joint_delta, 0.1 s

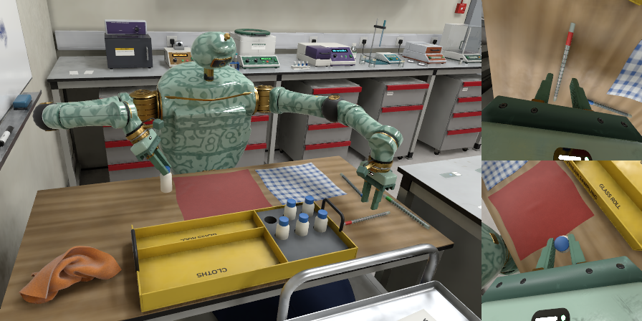R joints 107 80 -76 137 -95 77 -33, 427 -210 932, 21 53 -82, 93 -37 0, 26. L joints 117 36 -106 45 -111 107 -112, 682 386 869, -1 -1 -100, -100 -7 1, 34. Torso joints 169. Base. Camera 1433 -330 1462, -84 31 -44, 32 95 5

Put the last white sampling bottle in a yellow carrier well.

R549414471495429495668497 L501502500504500500502500
